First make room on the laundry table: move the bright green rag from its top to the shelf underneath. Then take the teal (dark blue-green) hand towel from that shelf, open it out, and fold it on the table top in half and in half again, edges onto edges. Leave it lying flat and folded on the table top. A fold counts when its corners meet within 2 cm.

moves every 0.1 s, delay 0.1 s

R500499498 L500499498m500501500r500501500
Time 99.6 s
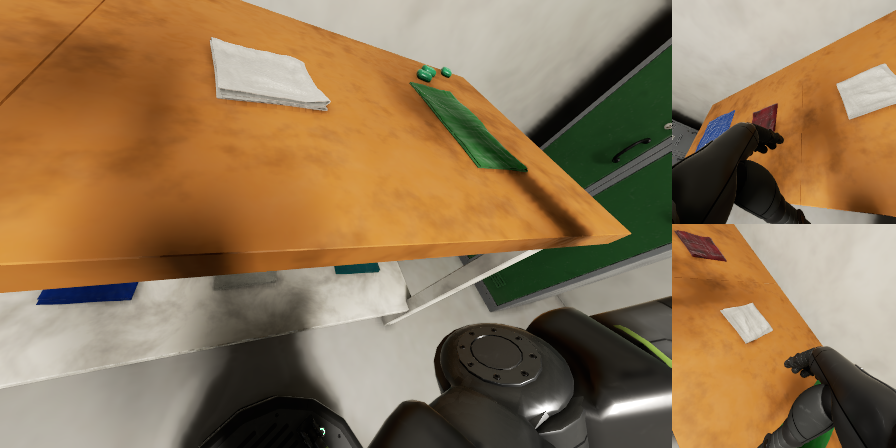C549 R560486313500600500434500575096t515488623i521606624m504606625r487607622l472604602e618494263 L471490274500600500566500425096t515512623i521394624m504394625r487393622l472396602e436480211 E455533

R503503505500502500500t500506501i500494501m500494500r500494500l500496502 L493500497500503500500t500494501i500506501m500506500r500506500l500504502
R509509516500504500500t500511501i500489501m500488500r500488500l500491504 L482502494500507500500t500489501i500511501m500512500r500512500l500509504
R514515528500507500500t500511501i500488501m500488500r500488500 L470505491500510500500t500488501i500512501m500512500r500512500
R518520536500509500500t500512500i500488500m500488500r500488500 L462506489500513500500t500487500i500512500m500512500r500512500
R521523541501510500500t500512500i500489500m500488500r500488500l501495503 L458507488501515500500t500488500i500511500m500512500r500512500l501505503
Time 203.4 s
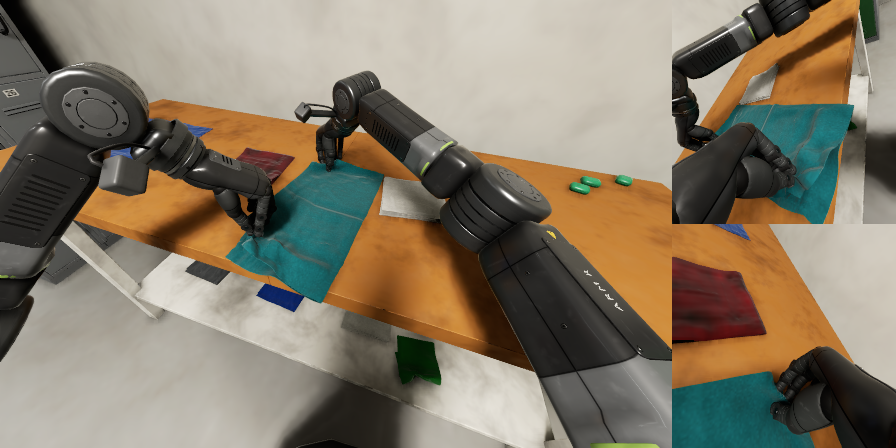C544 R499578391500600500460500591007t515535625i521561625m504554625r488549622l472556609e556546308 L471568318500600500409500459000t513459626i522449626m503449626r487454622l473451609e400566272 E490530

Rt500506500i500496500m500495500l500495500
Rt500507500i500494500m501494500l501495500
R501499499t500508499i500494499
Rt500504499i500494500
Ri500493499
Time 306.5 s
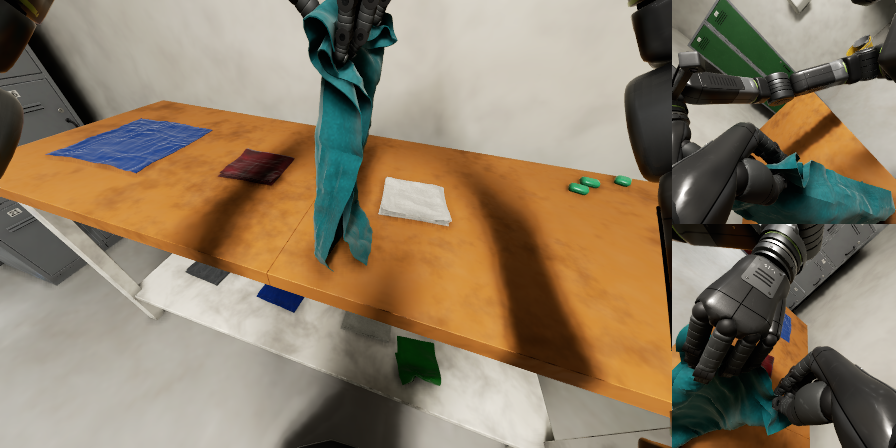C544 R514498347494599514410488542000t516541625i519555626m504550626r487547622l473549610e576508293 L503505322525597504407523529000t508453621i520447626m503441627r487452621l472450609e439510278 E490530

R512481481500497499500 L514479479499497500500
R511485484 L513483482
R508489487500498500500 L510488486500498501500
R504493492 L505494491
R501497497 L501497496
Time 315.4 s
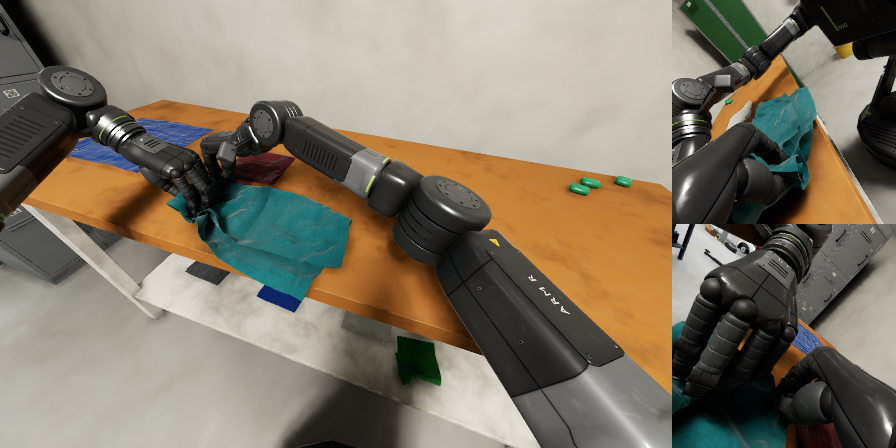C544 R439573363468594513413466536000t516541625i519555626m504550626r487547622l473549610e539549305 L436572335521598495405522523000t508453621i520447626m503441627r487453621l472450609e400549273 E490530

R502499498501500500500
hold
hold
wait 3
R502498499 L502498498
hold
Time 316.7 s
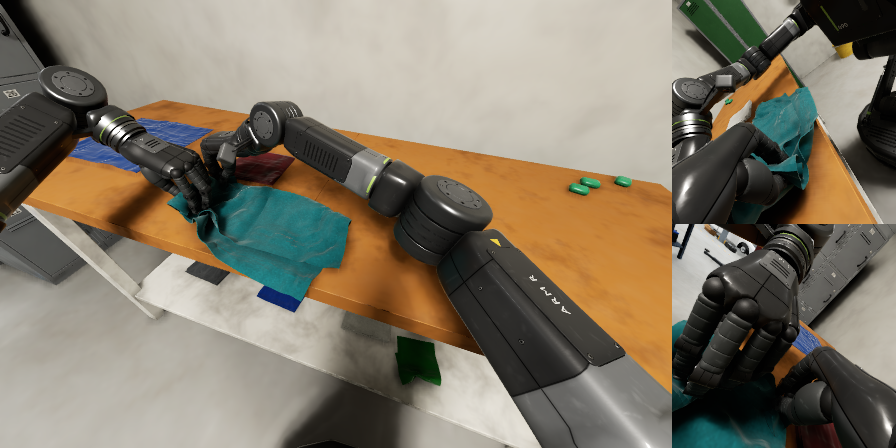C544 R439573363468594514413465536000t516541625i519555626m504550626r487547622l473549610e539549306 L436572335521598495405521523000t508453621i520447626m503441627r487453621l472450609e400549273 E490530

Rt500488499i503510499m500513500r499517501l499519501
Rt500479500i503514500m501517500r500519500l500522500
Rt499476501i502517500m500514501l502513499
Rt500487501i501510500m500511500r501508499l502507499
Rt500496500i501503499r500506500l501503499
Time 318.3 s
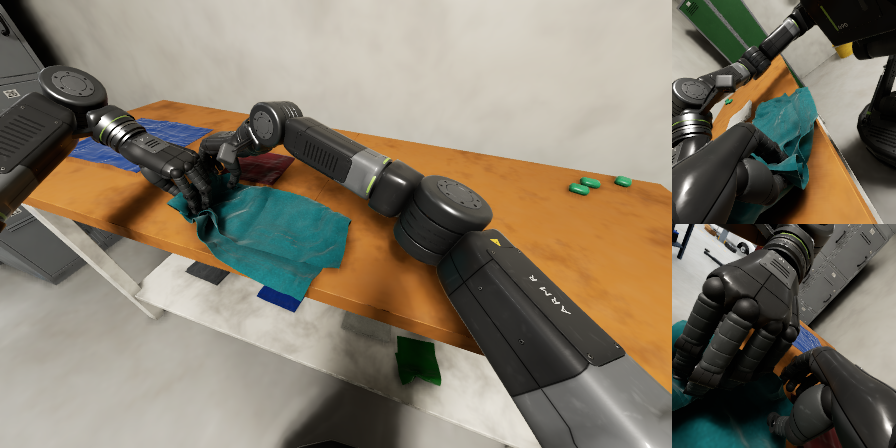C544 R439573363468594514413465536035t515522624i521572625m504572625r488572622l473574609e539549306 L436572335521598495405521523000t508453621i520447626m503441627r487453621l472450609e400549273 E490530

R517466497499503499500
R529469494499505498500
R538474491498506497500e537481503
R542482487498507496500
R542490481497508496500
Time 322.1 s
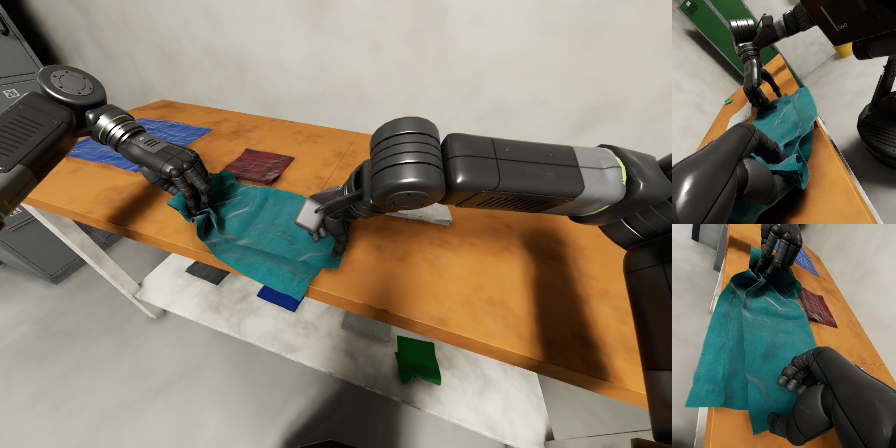C544 R501576318500600500438500578035t515522624i521572625m504572625r488572622l473574609e596534297 L436571335521598495405521523000t508453621i520447626m503441627r487453621l472450609e400549274 E490530

R500499499
R500501499
R500504499
R500505499
R501505499
R501504499
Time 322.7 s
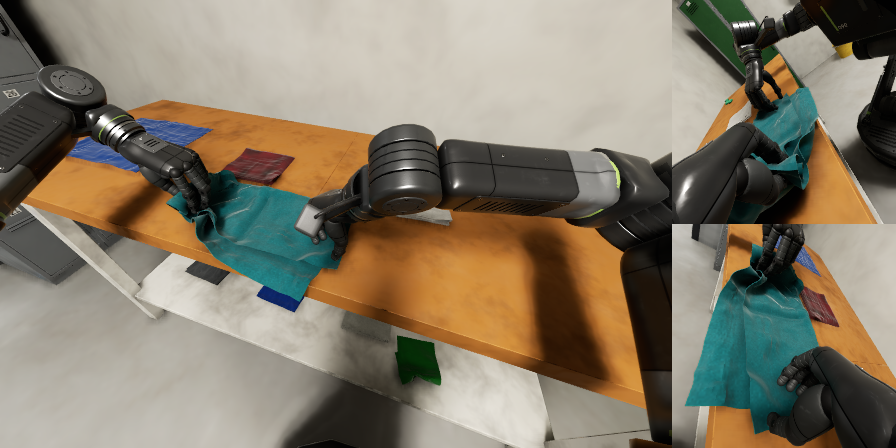C544 R501577318500600500438500578035t515522624i521572625m504572625r488572622l473574609e595535297 L436571335521598495405521523000t508453621i520447626m503441627r487453621l472450609e400549274 E490530

R500505499
R500499499
R501498499
Rm500501501
hold
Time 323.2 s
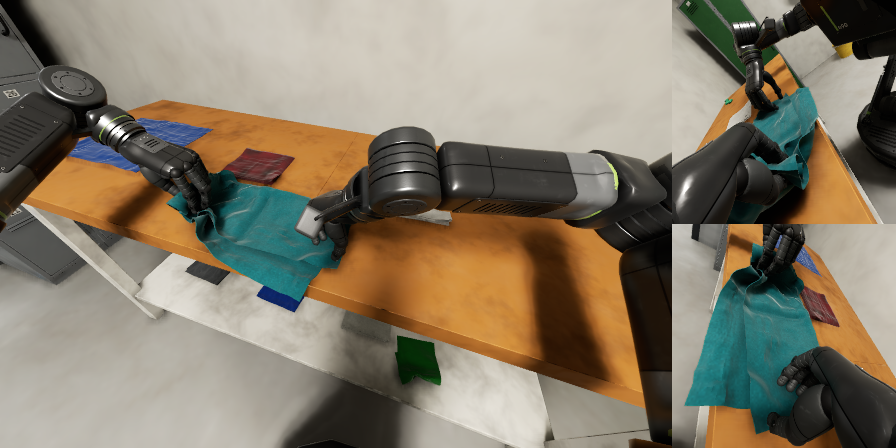C544 R501578318500600500438500578034t515522624i521571625m504572625r488572622l473574609e596535297 L436572336521598495405521523000t508453621i520447626m503441627r487453621l472450609e400549274 E490530

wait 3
R500500499
hold
hold
Rm500501501
R501500502
R502500504
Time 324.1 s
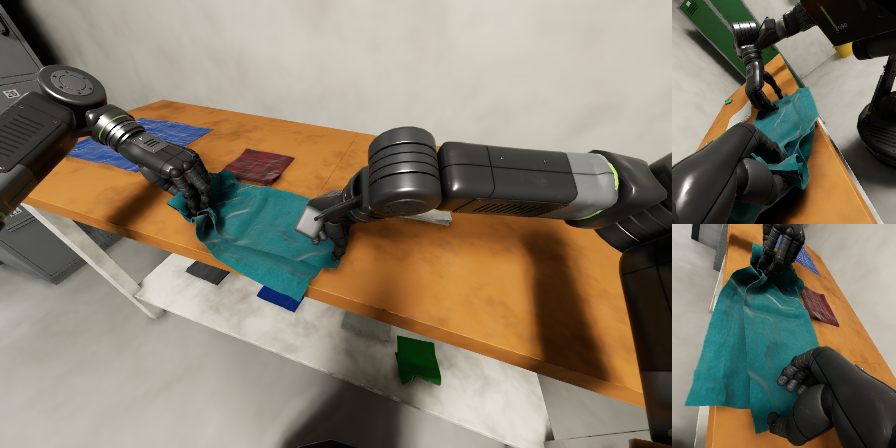C544 R501578318500600500438500578034t515522624i521571625m504572625r488572622l473574609e596535297 L436571335521598495405521523000t508453621i520447626m503441627r487453621l472450609e400549274 E490530

R503501507
R504501510
R505500512
R505500513
R504501513m499502501
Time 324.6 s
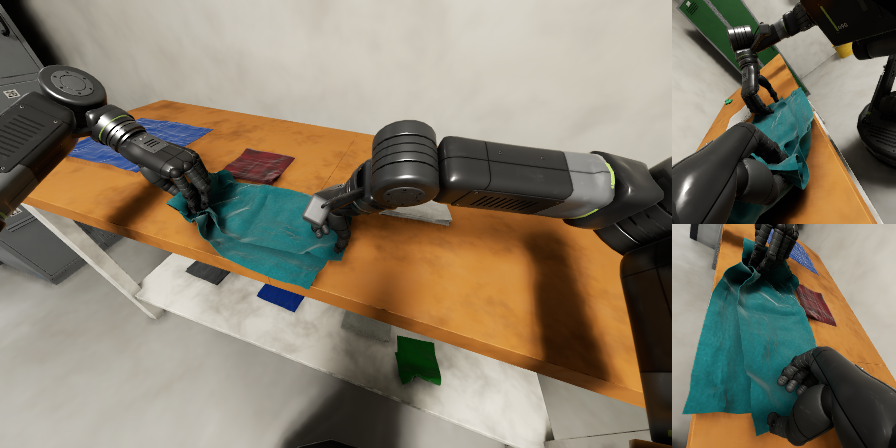C544 R502578323500600500438500578034t515522624i521571625m504571625r488572622l473574609e596536297 L436571336521598495405521523000t508453621i520447626m503441627r487453621l472450609e400549274 E490530

R503501512
R503500510m499503501
R503500508m500503501
R502500505
hold
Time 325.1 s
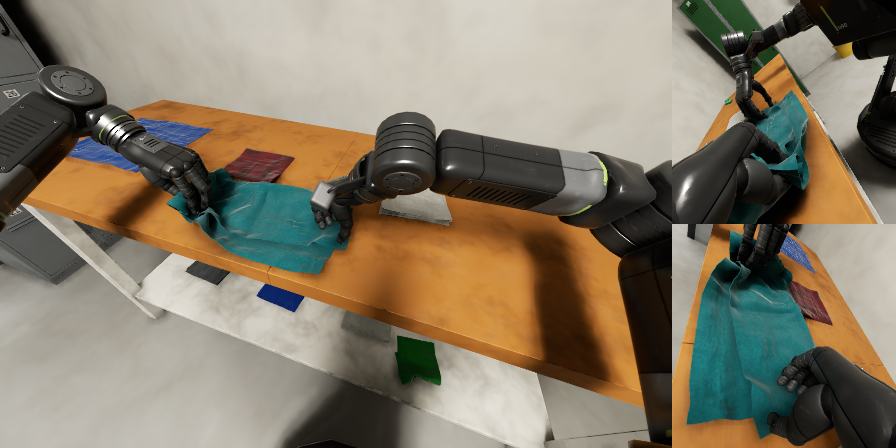C544 R503578329500600500438500578034t515522624i521571625m504572625r488572622l473574609e597537297 L436571336521598495405521523000t508453621i520447626m503441627r487453621l472450609e400549274 E490530

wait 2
R500501499t500505500i500496500m500495500r500495500l500495500
R499501500
R499501501i500496500m500495500r500495500l500495500
R499500501t500504500i500496500m500495500r500495500l500495500
R499500501i500496500m500495500r500495500l500495500
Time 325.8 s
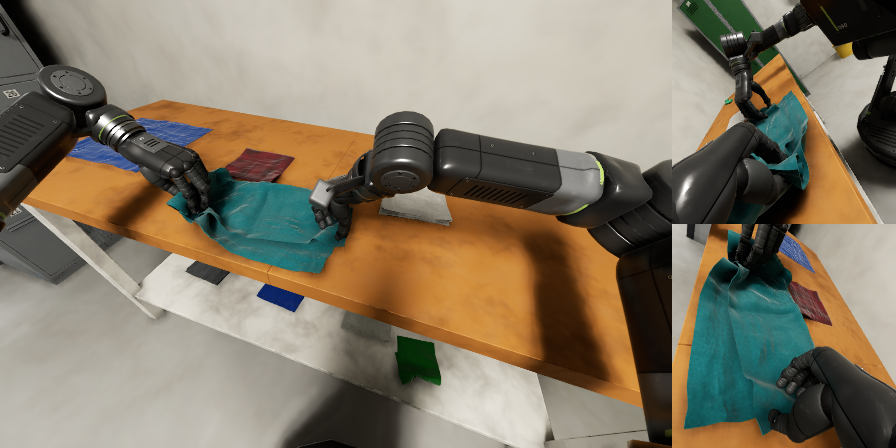C544 R503578329500600500438500578026t515526624i521567625m504567625r488568622l473569609e596537297 L436571335521598495405521523000t508453621i520447626m503441627r487453621l472450609e400549274 E490530

R499501501t500504500i500496500m500495500r500495500l500495500
R499501501t500504500i500496500m500495500r500495500l500495500
R499501501t500504500i500496500m500496500r500495500l500495500
R499501502t500504500i500496500m500496500r500495500l500495500
R499501502t500504500i500496500m500496500r500495500l500495500
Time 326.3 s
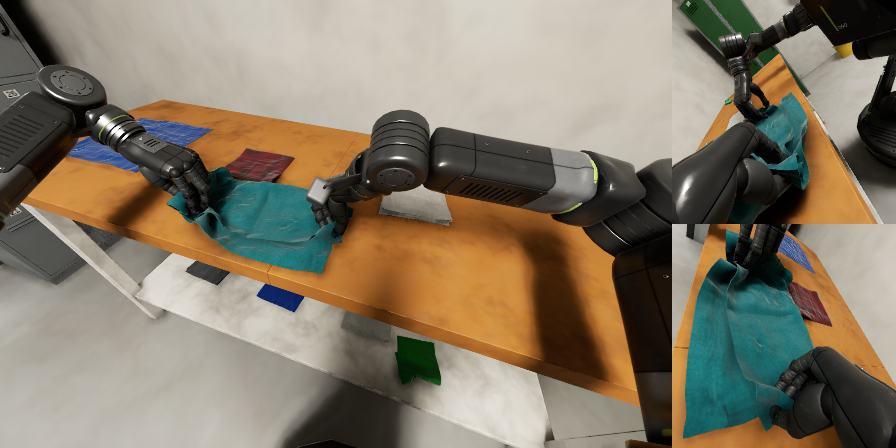C544 R502578331500600500438500578014t515531624i521561625m504560625r488560622l472562609e595538298 L436571335521598495405521523000t508453621i520447626m503441627r487453621l472450609e400549274 E490530

R499500501t500505500i500496500m500496501r500495500l500495500
R499501501t500505500i500496500m500496501r500495500l500495500
R499501501t500505500i500496501m500496501r500495500l500495500
Rt500506500i500496500m500495500r500495500l500495500
Rt500506500i500495500m500495500r500495500l501495500
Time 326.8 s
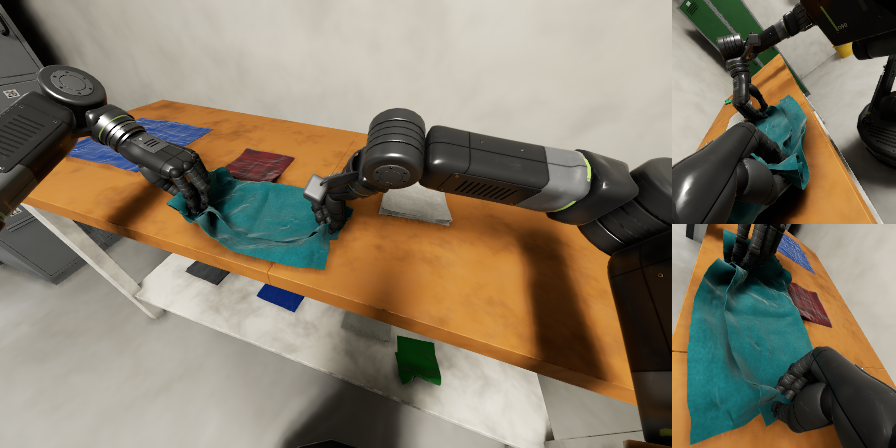C544 R501578332500600500438500578002t515536625i521554625m504553625r487552622l472554609e594538298 L436571335521598495405521523000t508453621i520447626m503441627r487453621l472450609e400549274 E490530

Rt500507500i500494499m500495500r500496500
Rt500505500m500495500
Rt501517495i499491497m501496498
Rt503530488i498485494m501492496
Rt505540481i497480491m501489494
hold
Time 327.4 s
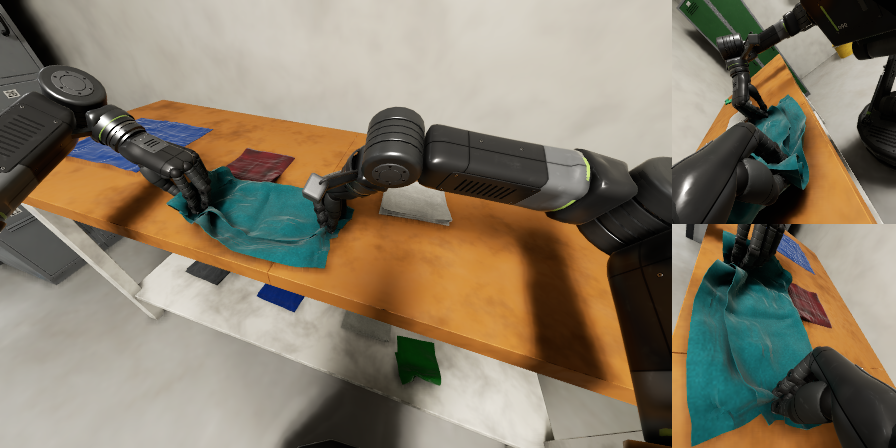C544 R501578332500600500438500578000t515538626i522552626m504550626r487547622l473549609e594538299 L436571336521598495405521523000t508453621i520447626m503441627r487453621l472450609e400549274 E490530

R501502499
Rt506538482
hold
R501499499500500500500i497480491
R500492499
R498483499
R496475499
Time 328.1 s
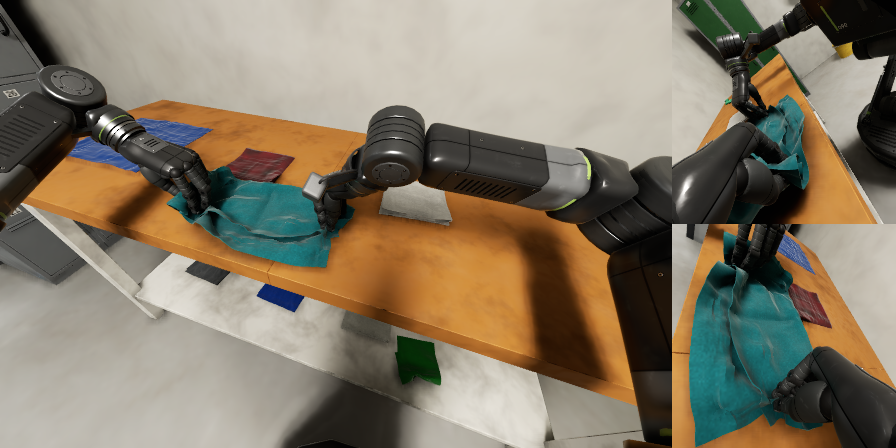C544 R501577332500600500438500578000t513541626i521551626m501550626r487547622l473549609e594537298 L436571335521598495405521523000t508453621i520447626m503441627r487453621l472450609e400549274 E490530

R495471499
R494471499
R494472499
R494474500
R494476500e491487500
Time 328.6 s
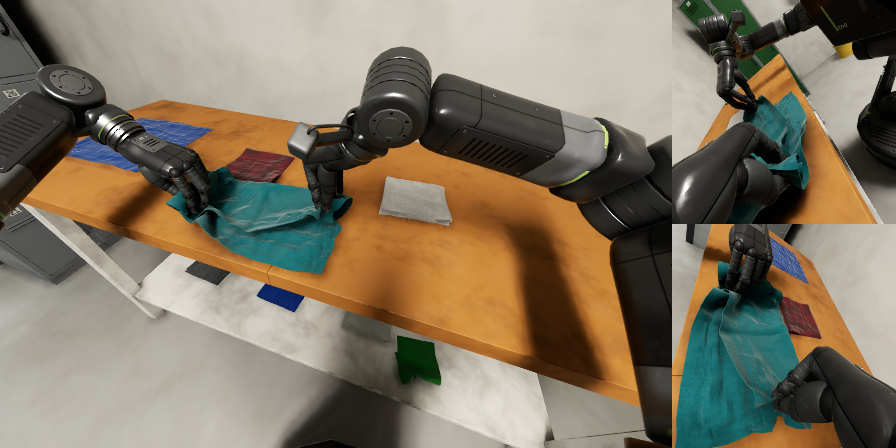C544 R498563332500600500438500578000t513541626i521551626m501550626r487547622l473549609e590531299 L436571335521598495405521523000t508453621i520447626m503441627r487453621l472450609e400549274 E490530

R496484499e493491500
Re497497500
hold
R501499499
hold
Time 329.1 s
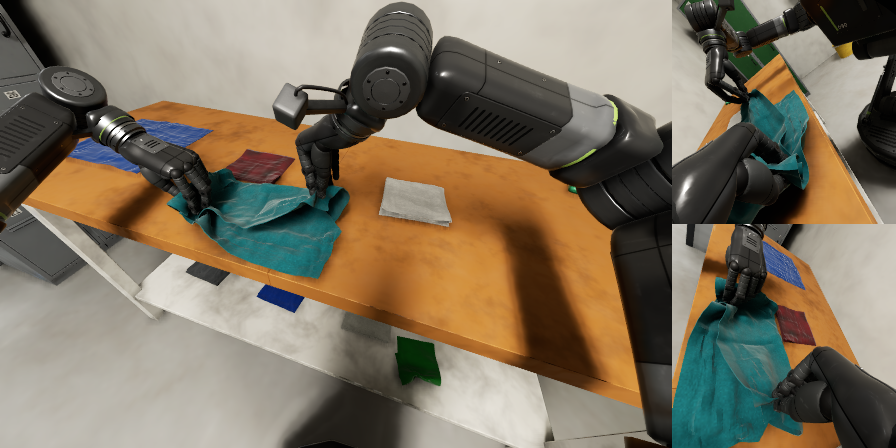C544 R496557332500600500438500578000t513541626i521551626m501550626r487547622l473549609e587528299 L436572336521598495405521523000t508453621i520447626m503441627r487453621l472450609e400549274 E490530

hold
hold
hold
L500504499501496506500
L500510499502492513500
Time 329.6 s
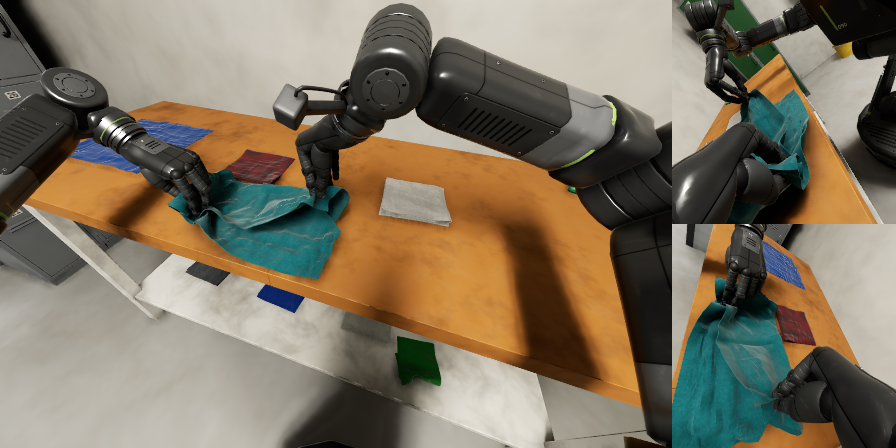C544 R496557332500600500438500578000t513541626i521551626m501550626r487547622l473549609e587528299 L436572336520598495405521523000t508453621i520447626m503441627r487453621l472450609e400549274 E490530

L500512499503491515500
L500510500503492513500
L500506500502495508500
hold
hold
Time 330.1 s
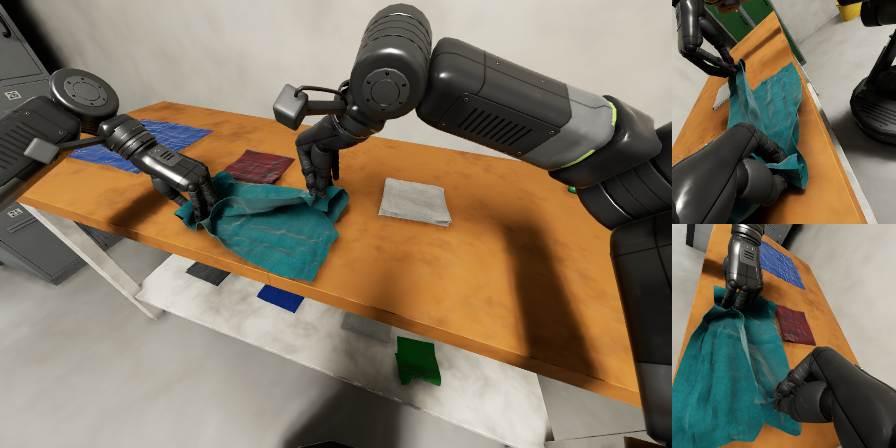C544 R496557332500600500438500578000t513541626i521551626m501550626r487547622l473549609e587528299 L434577336500600500401500510000t508453621i520447626m503441627r487453621l472450609e395549270 E490530

L501500499
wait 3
L499500499499500500500t510479489i499518492m501512494r500499500l500499500
L497500500499499500500t508493497i500506497m501503497r500491502l498491501
L496500500t506516503i500486501m501489499r499477502l498479501
L496500500t506530504i500477501m501486499r499473500l499477500
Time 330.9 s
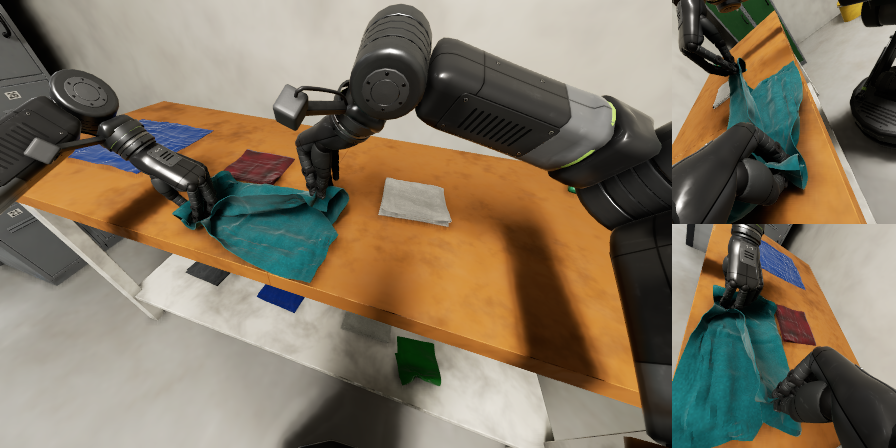C544 R496557332500600500438500578000t513541626i521551626m501550626r487547622l473549609e587528299 L434578337500600499400500510000t509453620i522448625m504440626r487447622l471446610e395549271 E490530

L495500501500499500500t506533504i499479500m500486499r501479499l501481499
L495499501t502520501i499483499m500486499
L494499501500499500500t500507500i498488499m500489499l501494499
L493499501500498500500t499500500i499491499m500492499
L492499501t500499500m500500501l501498500
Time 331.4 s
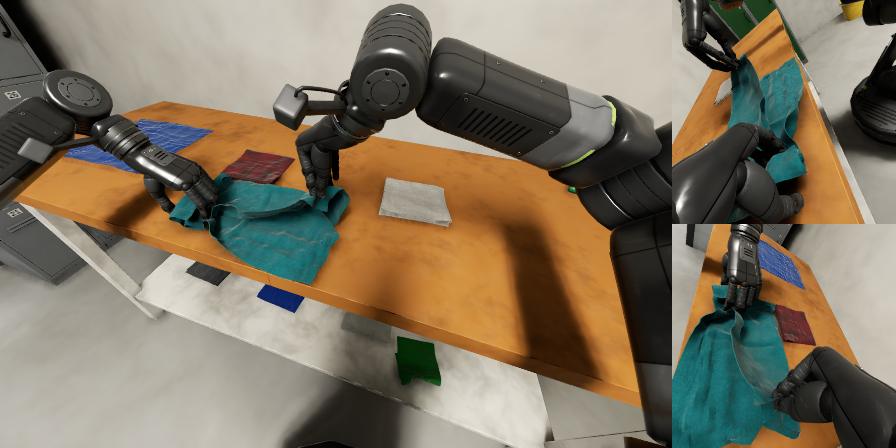C544 R496557332500600500438500578000t513541626i521551626m501550626r487547622l473549609e587528299 L431578337500600499400500508049t515485624i520420625m504419625r488422622l472422609e395549270 E490530

L491499501501498500500t500499500i500501500m500504501
L490498502501498500500i501504501m500505501
L488499502500498501500i501505501m500505500
L488499502500498501500
L489500502500498500500m500503500
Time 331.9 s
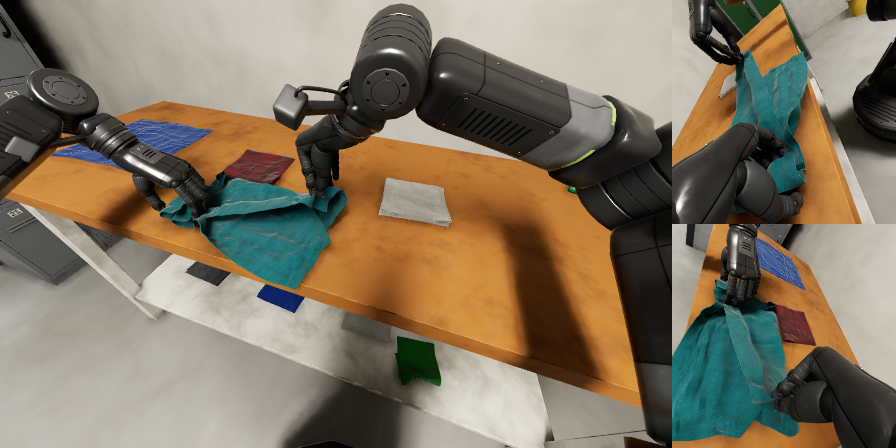C544 R496557332500600500438500578000t513541625i521551626m501550626r487547622l473549609e587528299 L425578339500600500400500505046t515483624i521422625m504422626r488422622l473421609e395548270 E490530

L489500502500498500500
L490499502500498501500
L491499502500498501500
L493499501500498500500m499502499
L496499500r500501499
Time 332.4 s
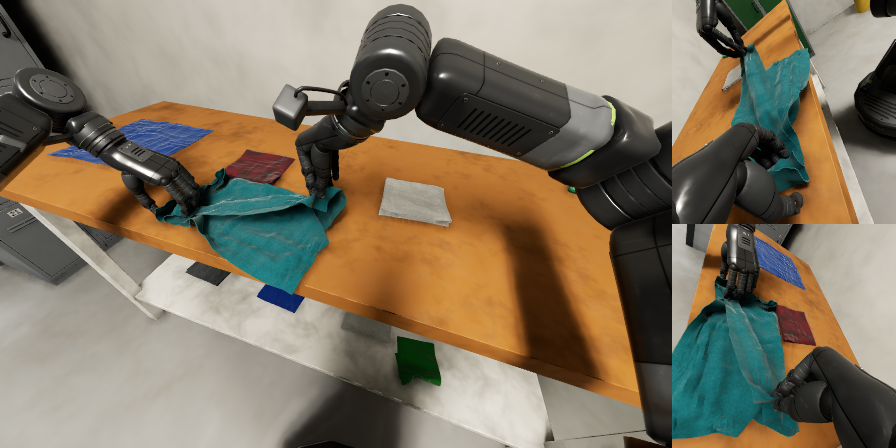C544 R496557332500600500438500578000t513541625i521551626m501550626r487547622l473549609e587528299 L419578340500600499400500501046t515483624i521423625m504423626r488422622l473421609e396548271 E490530

hold
Lm500501500
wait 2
Lm501500500
L501498499t500497500i500503500m500503500r500502500l500502500
R502499498 L502493499t500492500i500509500m500509500r500508500l500508500
R503499498 L503488498t500498500i500503500m500502500r500506500l500506500
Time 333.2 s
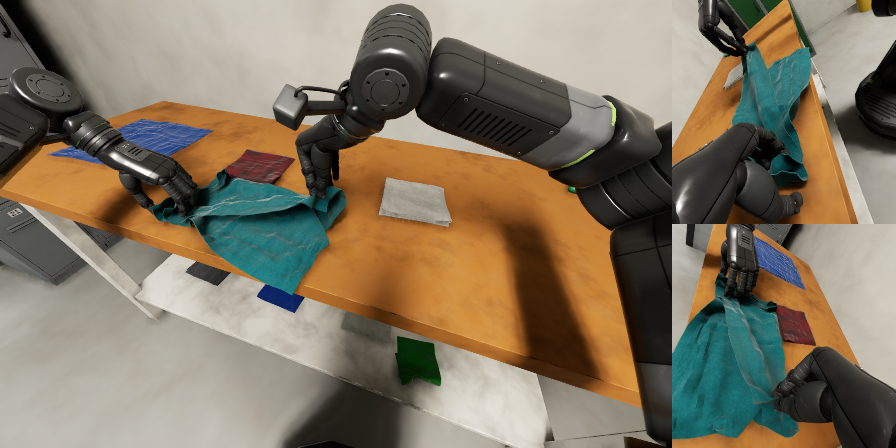C544 R496557332500600500438500578000t513541625i521551626m501550626r487547622l473549609e587528299 L419578341500600499400500500042t515482624i521424625m504425625r488424621l473422609e396548271 E490530

R503498498 L504485498t500490498i500505499m500502499r500506500l500506500
R503498498 L504485498t500499500i500503500m500502500r500501500l500501500
R503499498 L506485498t500497500i500505500m500505500r500504500l500504500
R503499498 L508487498t500499501r500504500l500504500
R503499498 L511490498t500496500i500503500m500504500e502493502
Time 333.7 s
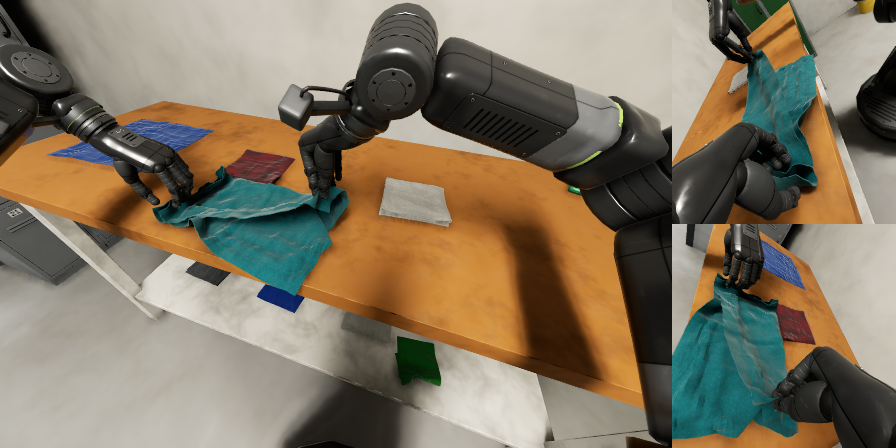C544 R497557332500600500438500578000t513541625i521551626m501550626r487547622l473549609e588528299 L421571340500600500400500500029t515476624i521432625m504432625r488432621l473429609e397545271 E490530

R503499498 L512493497t500495499i500503500m500501500r500504500l500504500
L508496498t501484496i499509498m500505499r500505500l500505500
Lt500498500i500501500m500501500r500501500l500501500
R501499499 Lt501492498i500504499m500503499r500504500l500504500
R501499499 Lt499507502i500495501m500498501r500497500l500497500
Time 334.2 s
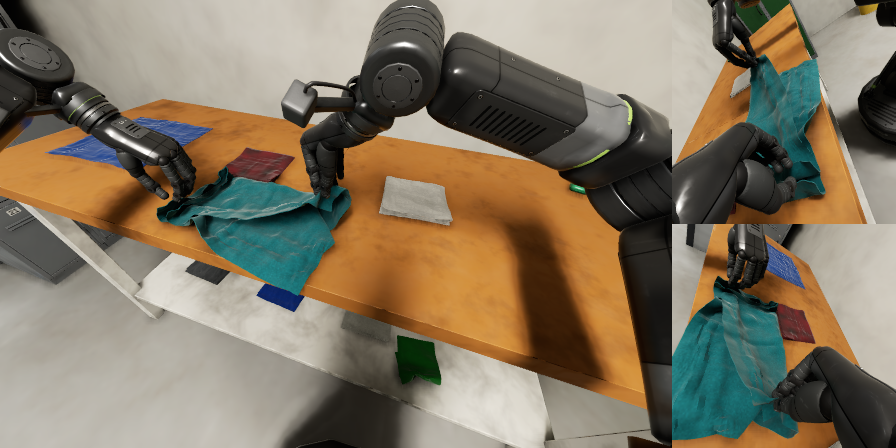C544 R498556331500600500438500578000t513541625i521551626m501550626r487547622l473549609e589527298 L424568339500600500400500500013t516466623i521438625m504436625r488437621l473435609e397542271 E490530

hold
hold
L500499499
hold
L500499499
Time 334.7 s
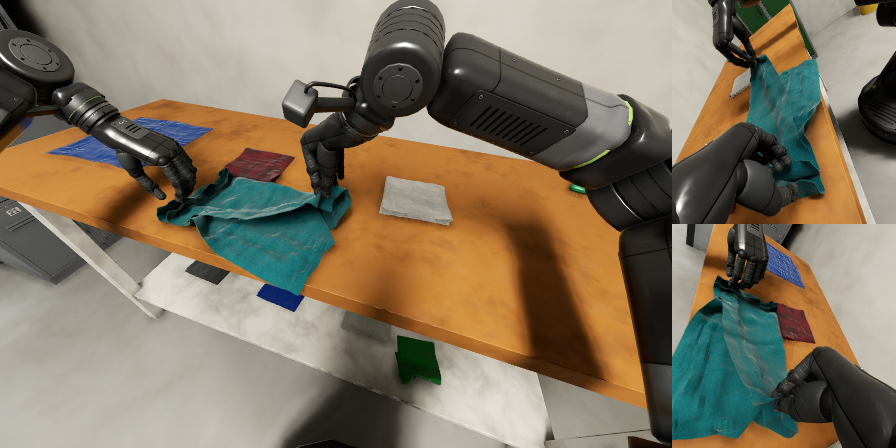C544 R498556331500600500438500578000t513541625i521551626m501550626r487547622l473549609e589528298 L424568340500600499400500500021t515471624i521434625m504434626r488434621l473432609e397542271 E490530

hold
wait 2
L506500497501505506500t500505500i500496500m500496500r500496500l500496500
L512501495502509512500
L515501494502512515500
L514501495502511514500
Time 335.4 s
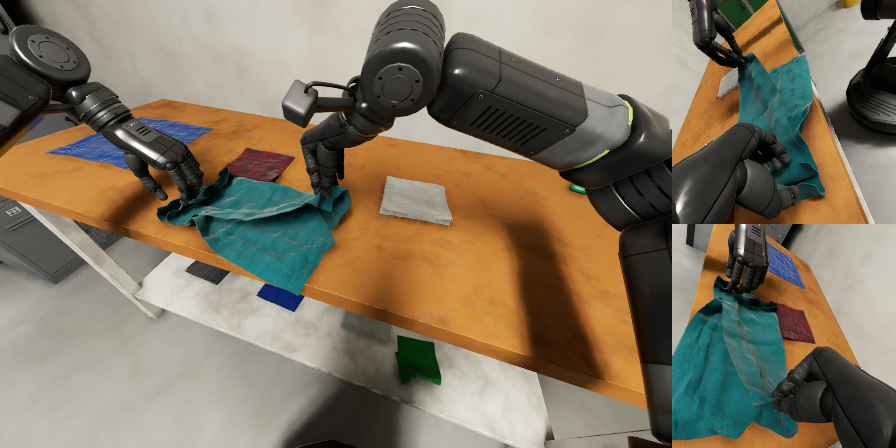C544 R498556331500600500438500578000t513541625i521551626m501550626r487547622l473549609e589527298 L426569339489599502401489509029t515475624i521431625m504431626r488431621l473429609e398541271 E490530

L511505496501508510500
L507510496501506507500
L503514497500503504500
L501513498
L501508499
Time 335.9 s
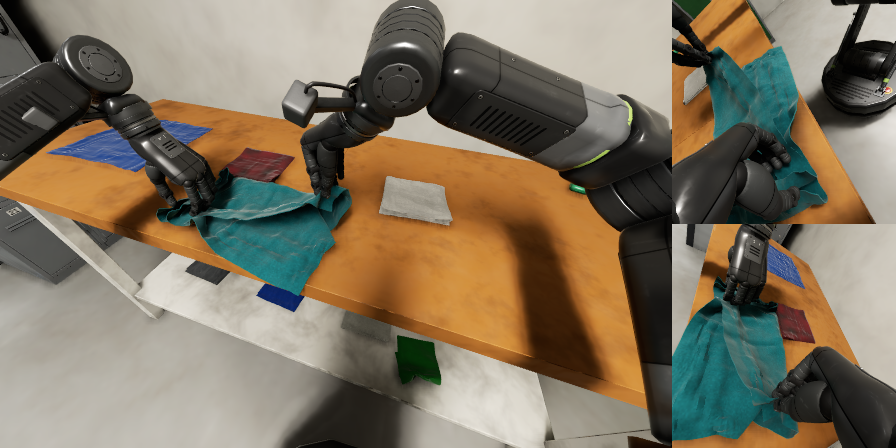C544 R498556331500600500438500578000t513541625i521551626m501550626r487547622l473549609e589528298 L430574337475597505405475520030t515476624i521431625m504431626r488430621l473428609e400541273 E490530

hold
hold
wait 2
L500494499
L501490499
L506491498
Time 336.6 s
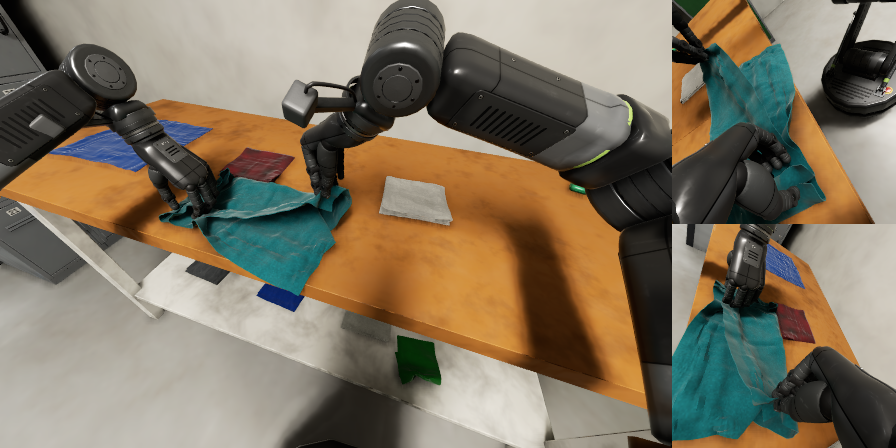C544 R498556331500600500438500578000t513541625i521551626m501550626r487547622l473549609e589528298 L430575337475597505405475520030t515476624i521431625m504431626r488430621l473428609e400542273 E490530

L510495496
L509500496
L504504497
L500506499
L499505500
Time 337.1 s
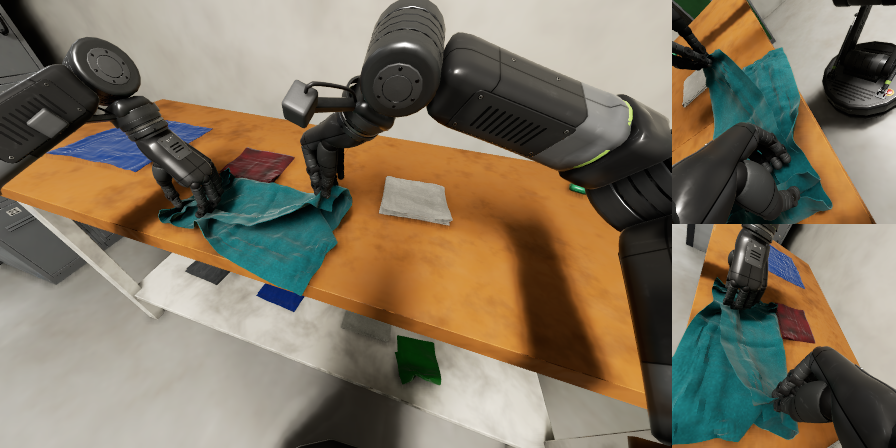C544 R498556331500600500438500578000t513541625i521551626m501550626r487547622l473549609e589528298 L433573337475597505405475520030t515476624i521431625m504431626r488430621l473428609e400542273 E490530

hold
L500500499
hold
hold
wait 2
L498500500t500495500i500505500m500506500r500504500l500505500
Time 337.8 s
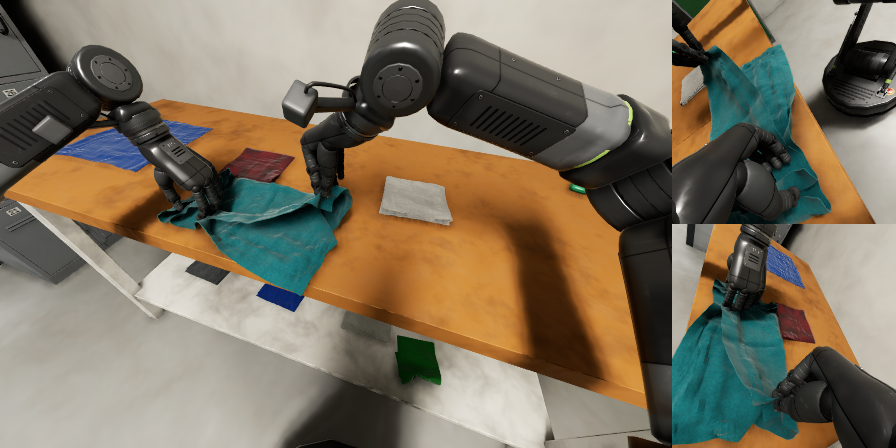C544 R498556331500600500438500578000t513541625i521551626m501550626r487547622l473549609e589528298 L432575337475597505405475520030t515476624i521431625m504431626r488430621l473428609e400543273 E490530

L496501500
L495501500t500495500m500506500r500504500
L495500501t500496500i500505500m500506500r500504500l500505500
L495500501t500496500i500505500m500506500r500504500l500505500e501497499
L495500501t500496500i500505500m500506500r500504500l500505500
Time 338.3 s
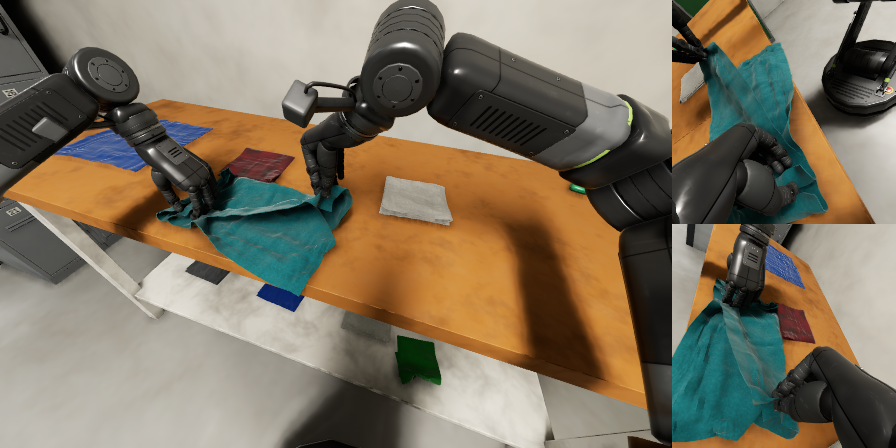C544 R498556331500600500438500578000t513541625i521551626m501550626r487547622l473549609e589528298 L430576338476597505405475520017t515470624i521437625m504439626r488436621l473435609e400543273 E490530

L495500501t500496500i500505500m500506499r500504500l500506500
L496500500t500496500i500505500m500506499r500504500l500506500
L497500500t500496500i500505500m500506500r500504500l500506500
L497499500t500496500i500505500r500504500l500506500
Lt500496500i500506500m500505500r500504500l500506500
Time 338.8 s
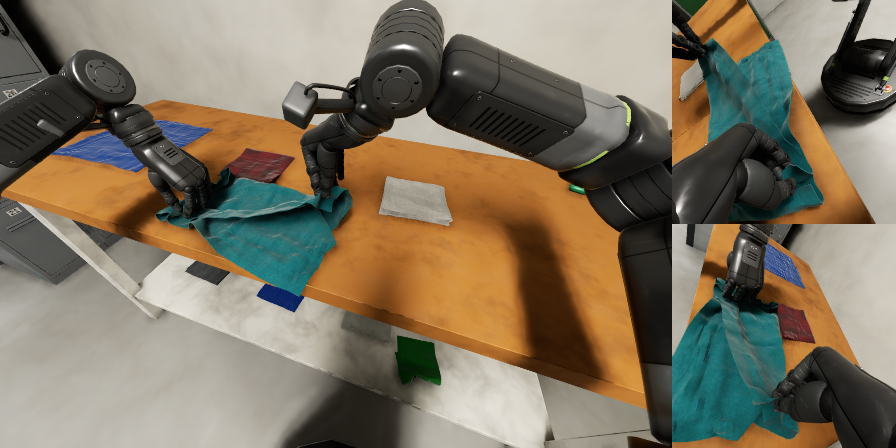C544 R498556331500600500438500578000t513541625i521551626m501550626r487547622l473549609e589528298 L428577339475597505405475520003t515464624i521445626m504448625r488442621l473444610e400542273 E490530

Lt500495500i500506500m500505500r500504500l500506500
Lt500495500i500507499r500504500
Lt500494500r500504500
Lt501491497i500506498m501504498r500507500
Lt502479492i499512495m501507496
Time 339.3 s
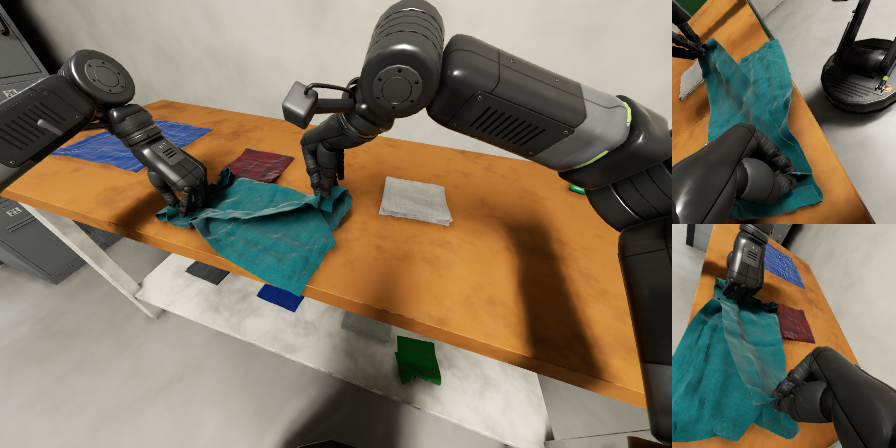C544 R498556331500600500438500578000t513541625i521551626m501550626r487547622l473549609e589528298 L427577339475597505405475520000t515462626i521449626m504451627r488448621l473451610e400542273 E490530

Lt504468485i498519492m501510494
Lt504465483i497520491m501511494
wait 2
Lt504465482
Li497520490
L501497499
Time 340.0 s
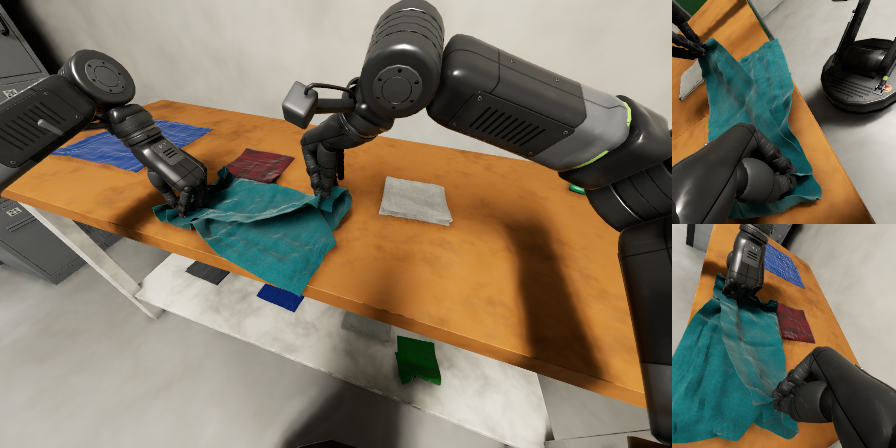C544 R498556331500600500438500578000t513541625i521551626m501550626r487547622l473549609e589528298 L427577339475597505405475520000t515461625i522450626m503454625r488453621l473451610e400542273 E490530

L502488500500499499500
L504478500500498498500t504466483
L506473501500494495500
L507473502500491493500
L506475504500489491500
